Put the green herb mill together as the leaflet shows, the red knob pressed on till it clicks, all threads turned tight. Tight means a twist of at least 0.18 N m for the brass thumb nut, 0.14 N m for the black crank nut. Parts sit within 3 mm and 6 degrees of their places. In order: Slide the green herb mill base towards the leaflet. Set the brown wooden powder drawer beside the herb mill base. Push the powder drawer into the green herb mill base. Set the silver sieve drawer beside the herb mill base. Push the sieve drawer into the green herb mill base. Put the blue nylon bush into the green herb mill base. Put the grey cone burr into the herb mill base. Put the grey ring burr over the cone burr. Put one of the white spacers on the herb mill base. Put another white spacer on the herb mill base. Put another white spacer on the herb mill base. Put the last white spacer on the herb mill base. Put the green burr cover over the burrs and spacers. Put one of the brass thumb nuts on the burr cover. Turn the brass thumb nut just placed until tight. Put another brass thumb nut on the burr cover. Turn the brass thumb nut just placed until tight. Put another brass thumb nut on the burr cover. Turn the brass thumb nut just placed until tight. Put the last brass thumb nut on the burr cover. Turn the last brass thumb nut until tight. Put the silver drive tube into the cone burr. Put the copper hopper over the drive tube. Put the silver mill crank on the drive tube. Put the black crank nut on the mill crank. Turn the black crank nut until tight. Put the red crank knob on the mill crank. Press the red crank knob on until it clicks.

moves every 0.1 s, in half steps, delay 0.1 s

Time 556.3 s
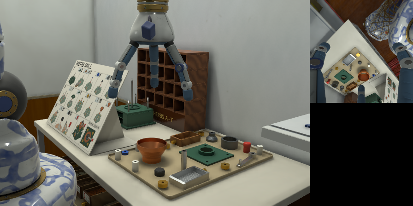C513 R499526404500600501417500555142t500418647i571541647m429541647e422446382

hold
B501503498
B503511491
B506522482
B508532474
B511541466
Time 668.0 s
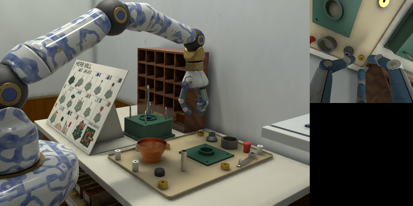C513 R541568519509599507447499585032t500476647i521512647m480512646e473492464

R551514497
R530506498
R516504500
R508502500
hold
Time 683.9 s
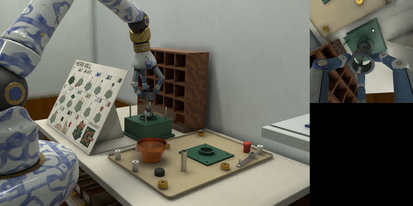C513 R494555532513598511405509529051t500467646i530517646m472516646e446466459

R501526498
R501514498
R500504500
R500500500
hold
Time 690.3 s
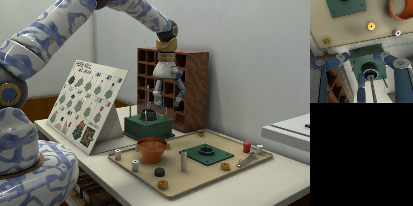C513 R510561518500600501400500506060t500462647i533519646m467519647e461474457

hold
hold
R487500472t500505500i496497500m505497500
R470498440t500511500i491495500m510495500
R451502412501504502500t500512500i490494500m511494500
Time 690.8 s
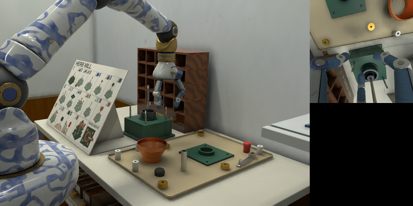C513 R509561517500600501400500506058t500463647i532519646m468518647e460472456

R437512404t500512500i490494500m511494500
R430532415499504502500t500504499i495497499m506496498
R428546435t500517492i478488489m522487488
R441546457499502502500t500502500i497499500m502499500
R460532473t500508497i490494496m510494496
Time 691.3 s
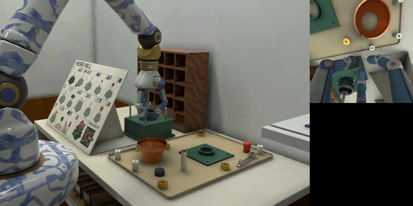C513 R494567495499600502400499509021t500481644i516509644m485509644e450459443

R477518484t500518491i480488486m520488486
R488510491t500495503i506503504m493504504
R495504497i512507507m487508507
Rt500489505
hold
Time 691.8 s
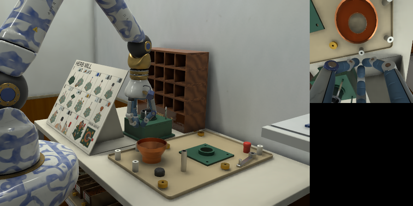C513 R487572491499600502400498509014t500483645i513507645m488507644e449457441

hold
R500522500
R500546500
R500560500e519522530
R498558499
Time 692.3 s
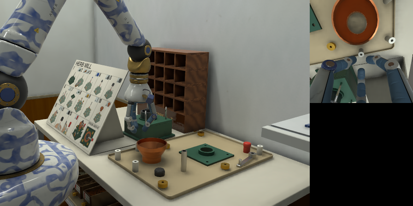C513 R487577491498600502400498509025t500479647i518510647m482510646e451459443

R498550501
R500538500
R500522500
hold
hold
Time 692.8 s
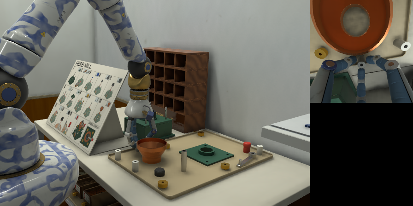C513 R487588491498600502400498509026t500479647i518510647m482510646e455464449

hold
Rt500505500i495498500m504498500
hold
Rt500505500i495498500m504498500
Rt500504498i494497497m505497497
Rt500513493i484490490m516491490
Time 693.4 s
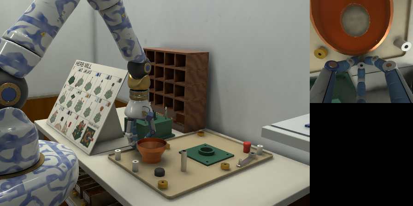C513 R487588491499600502400498509017t500484647i514509647m485508647e455464449

Rt500514493i483490489m517490490
R502484501i484490490
R503458503t500516492i480488487m520489488
R517430513500502500500t500516491i480487486m520489487
R537414531i480488487
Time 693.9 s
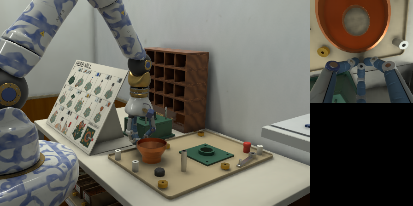C513 R488585492499600502400498509012t500486646i512507645m488507645e453462447

R554408547500502500500t500517490i479487485m521488486
R557404557500504500500t500519489i477486483m523487484
R550404567m524487483
R541408579500502500500t500519489i476485483
R530414591500502500500i477485483
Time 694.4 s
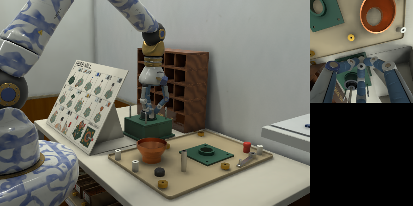C513 R499561504499600502401498512011t500487645i511507645m488507645e453462447

R519420598500504500500
R509428606
R501440614501502498500
R488472613501502498500i477486484m523487484
R472520606500504500500
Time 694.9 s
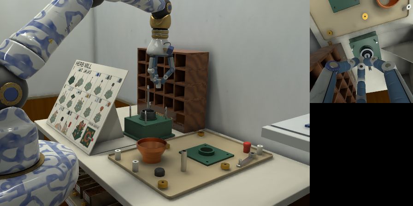C513 R503540529499600501401498514011t500487645i511507645m488507645e458474461

R465558586
R467578562
R478574536
R490556514
R498536506
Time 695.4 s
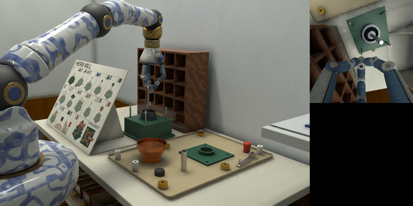C513 R496553548498600501401498516011t500487645i511507645m488507645e458492476

R500520500
R500512500
hold
Ri478486485m523488485
hold
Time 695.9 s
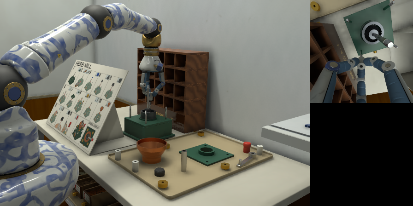C513 R496559549498600501401498516011t500487645i511507645m488507645e458493476

hold
R500500500
R499504498499502498500t500518490m522488486
R499508498497502497500
R498510499
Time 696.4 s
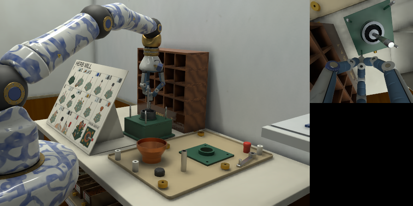C513 R496559549499600501401499516011t500487645i512507645m488507645e458493476

R500510500t500517490i479487485m521488486
R501510498i480487486
R501512498t500517491m520489487
R500512500
R500512500
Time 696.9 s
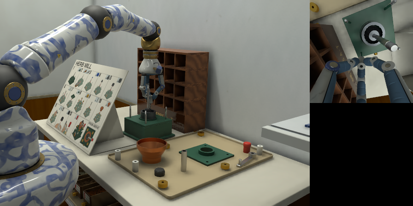C513 R496562548500600500401500516011t500487645i512507645m488507645e458493477

R500510500
R500506500
Rt500516491i481488487
Rm519490488
hold
R500502500
R500516500
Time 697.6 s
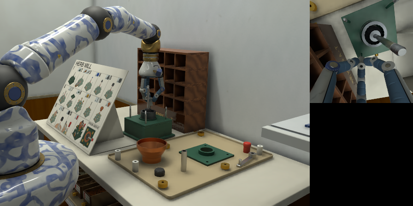C513 R496564549500600500401500516011t500486645i512507645m488507645e458494477

R500534500
R500540500
R498534499
R498520499
hold
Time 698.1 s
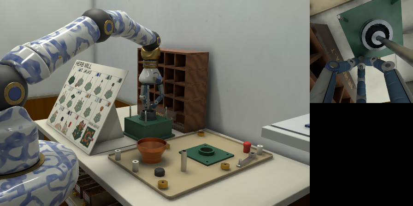C513 R496571549500600500401500517011t500486645i512507645m488507645e458495478

hold
hold
Rt500509496i489493494m511494494
R500498500t500501500i499499500m501499500
R500496500t500499500i501500500m499500500
R500492500t500499500i501501500m499501500
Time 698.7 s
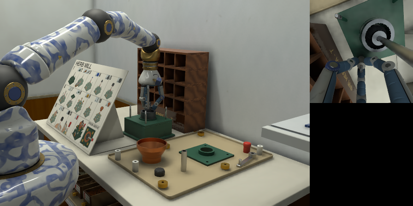C513 R496572549500600500401500517014t500485646i513508646m487507646e458495478

R500468500t500498499i501501499m499501499
R501438498t500498499i502501499m498501499
R502408494t500498499
R506390487t500498500i502501500m498501500
R513384468t500498501i502501501m498501501
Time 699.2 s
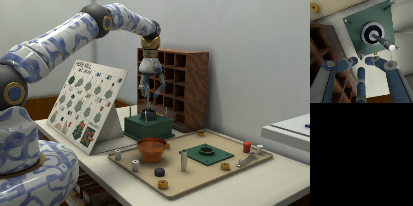C513 R496557548500600500401500516019t500482645i515509645m485509645e458492476

R516396442t500498501i502501501m498501501e492436461
R512430410t500498501i502501501m498501501
R503466387m499501501
R494504376
R486528374
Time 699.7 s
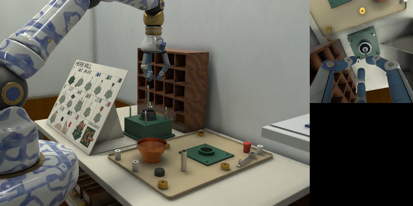C513 R498539528500600501401500516025t500480647i517510646m482510646e454473462

R481540377i501500500
R479544376498498501500
R481544377
R481544379
R481546379
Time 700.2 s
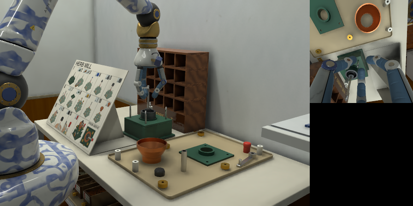C513 R494550496500600501401500516025t500479647i518510646m482510647e446456441

R481550379
R480554383
R480556389
R481556400
R486550413
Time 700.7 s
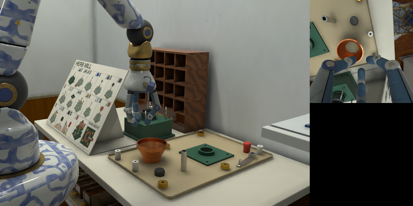C513 R489564466500600501401500516025t500479647i518510646m482510647e439450428

R490540437
R492526459
R494516476500500500500
R497508487
R499504496
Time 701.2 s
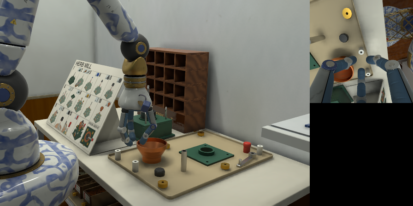C513 R487572453500600501401500516025t500479647i518510646m482510647e439449425

hold
R500500500
hold
R500502500
R502522501
R502544501
R502558501
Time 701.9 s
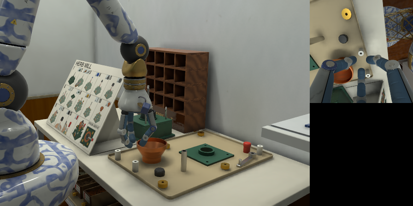C513 R487574453500600500401500516025t500479647i518510646m482510647e441450425

R500558500
R500550500
R500538500
R500522500
hold
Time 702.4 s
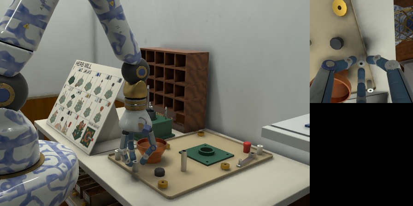C513 R488587453500600500401500516025t500479647i518510646m482510647e451455431

hold
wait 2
Rt500503500i498499500m502499500
Rt500505500i496498500m504498500
Rt500505500i496498500m504497500
Rt500501500i498499500m502499500
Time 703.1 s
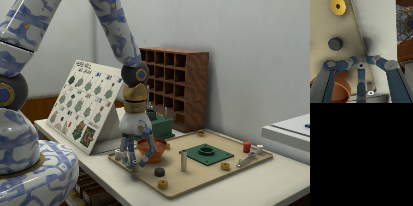C513 R488588453500600500401500516021t500482647i517510647m484509647e452455432

Rt500509496i489494494m511494494
Rt500517491i479488487m521488487
R500494500t500521488i475486482m525486482
R499470502m524486483
R502440509500498500500t500519489i476487483
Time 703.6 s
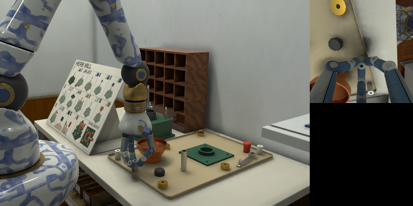C513 R488588453500600500401500516011t500487645i512507645m488507645e452455431

R506418531500494500500t500518490i477487485m523486484
R514408557499488502500
R519412584499484502500
R523422601500480500500e489502524
R522428610500480500500t500517490i478488485m521487485
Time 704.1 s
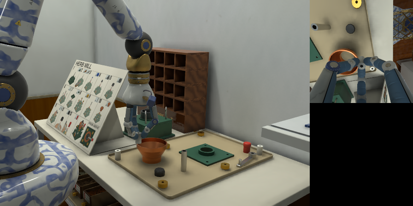C513 R490568463500600500400500509011t500487645i512507645m488507645e441451428

R522430611500480500500
R522430610500480500500t500517491i479488486m521487486
R520432611500480500500
R517434616500478500500
R508442616500476500500i479489486
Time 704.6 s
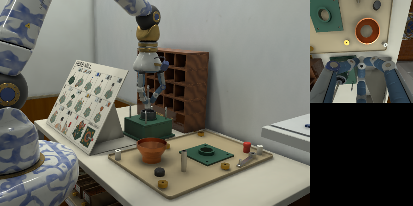C513 R495549492500600500400500491011t500487645i512507645m488507645e444454437

R483466618502476501500t500516491i479489487m520488487
R456492617502476501500
R434518609502478501500i480489487m519488487
R424538598502480501500
R432554577502484501500
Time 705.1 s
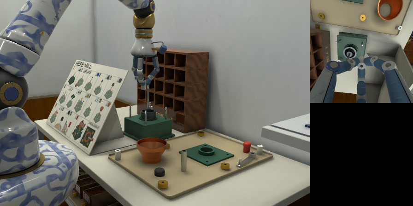C513 R488543521500600500405500470011t500487645i512507645m488507645e449463452

R448560556500486500500t500515492i481490488m519488488
R473556532
R489546511
R498530499
R501516498m519489488
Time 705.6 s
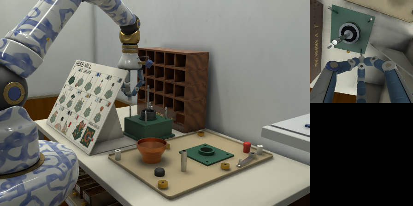C513 R477557534500600499408499461011t500487646i512507645m488507645e448469462

hold
Rt500514492i482490489m518489488
hold
hold
R500502500502500499500
R502504499504500499500t500515492i481490488m519488488
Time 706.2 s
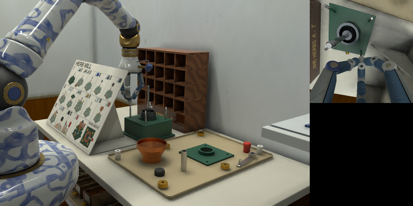C513 R477559534500600500408500461011t500487645i512507645m488507645e449470462

R502506499504500499500
R501508498
R498512499
R500512500
R502512501
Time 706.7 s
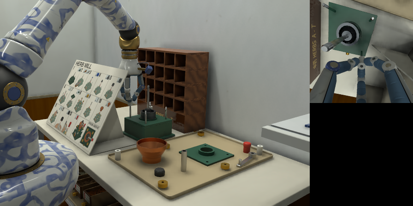C513 R477561534500600502408501461011t500487645i512507645m488507646e449469461

R500510500
R500510500
R500510500
R501508498
hold
